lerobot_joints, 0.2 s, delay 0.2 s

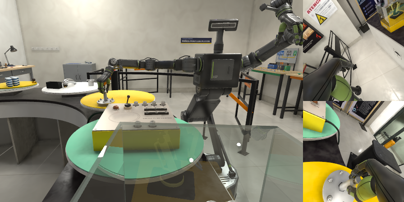R joints 94 134 -86 56 107 -64 -41, -43 -814 184, 0 0 -100, 74 -67 0, 16, tips 16 32 124, 23 62 125, 6 63 126, -10 40 61, -21 40 55. L joints 131 28 -85 86 93 -97 58, 474 93 504, 0 0 -100, -100 0 0, 96, tips 15 12 123, 21 -106 124, 4 -106 125, -13 -107 122, -28 -104 102. Torso joints 379. Base. Camera 1251 -665 464, -95 14 -27, 15 99 0
{"right_j1.pos": 93.9, "right_j2.pos": 134.3, "right_j3.pos": -86.1, "right_j4.pos": 56.1, "right_j5.pos": 106.8, "right_j6.pos": -64.3, "right_j7.pos": -40.8, "right_grip.pos": 16, "right_thumb_x.pos": 15.7, "right_thumb_y.pos": 31.6, "right_thumb_z.pos": 123.9, "right_index_x.pos": 23.4, "right_index_y.pos": 62.0, "right_index_z.pos": 124.9, "right_middle_x.pos": 6.3, "right_middle_y.pos": 62.7, "right_middle_z.pos": 125.6, "right_ring_x.pos": -9.6, "right_ring_y.pos": 40.5, "right_ring_z.pos": 60.8, "right_little_x.pos": -20.7, "right_little_y.pos": 40.4, "right_little_z.pos": 55.1, "left_j1.pos": 130.6, "left_j2.pos": 27.8, "left_j3.pos": -84.7, "left_j4.pos": 85.9, "left_j5.pos": 92.8, "left_j6.pos": -97.2, "left_j7.pos": 58.5, "left_grip.pos": 100, "left_thumb_x.pos": 15.1, "left_thumb_y.pos": 12.0, "left_thumb_z.pos": 123.1, "left_index_x.pos": 21.1, "left_index_y.pos": -105.6, "left_index_z.pos": 124.2, "left_middle_x.pos": 4.0, "left_middle_y.pos": -106.2, "left_middle_z.pos": 125.3, "left_ring_x.pos": -12.5, "left_ring_y.pos": -106.9, "left_ring_z.pos": 121.5, "left_little_x.pos": -28.1, "left_little_y.pos": -104.4, "left_little_z.pos": 102.2, "t1.pos": 379.0, "forward.pos": 0.0, "left.pos": 0.0, "turn_left.pos": 0.0}

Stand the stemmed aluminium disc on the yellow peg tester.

{"right_j1.pos": 84.6, "right_j2.pos": 133.3, "right_j3.pos": -80.6, "right_j4.pos": 67.6, "right_j5.pos": 106.4, "right_j6.pos": -62.4, "right_j7.pos": -26.2, "right_grip.pos": 0, "right_thumb_x.pos": 16.5, "right_thumb_y.pos": 53.6, "right_thumb_z.pos": 115.9, "right_index_x.pos": 21.6, "right_index_y.pos": 51.0, "right_index_z.pos": 121.0, "right_middle_x.pos": 5.3, "right_middle_y.pos": 49.7, "right_middle_z.pos": 119.6, "right_ring_x.pos": -9.6, "right_ring_y.pos": 41.5, "right_ring_z.pos": 56.9, "right_little_x.pos": -20.8, "right_little_y.pos": 40.4, "right_little_z.pos": 52.5, "left_j1.pos": 130.5, "left_j2.pos": 27.9, "left_j3.pos": -84.8, "left_j4.pos": 86.2, "left_j5.pos": 92.7, "left_j6.pos": -97.1, "left_j7.pos": 58.6, "left_grip.pos": 100, "left_thumb_x.pos": 15.1, "left_thumb_y.pos": 12.0, "left_thumb_z.pos": 123.1, "left_index_x.pos": 21.1, "left_index_y.pos": -105.6, "left_index_z.pos": 124.2, "left_middle_x.pos": 4.0, "left_middle_y.pos": -106.2, "left_middle_z.pos": 125.3, "left_ring_x.pos": -12.5, "left_ring_y.pos": -106.9, "left_ring_z.pos": 121.5, "left_little_x.pos": -28.1, "left_little_y.pos": -104.4, "left_little_z.pos": 102.2, "t1.pos": 380.2, "forward.pos": -0.2, "left.pos": 0.0, "turn_left.pos": 0.0}
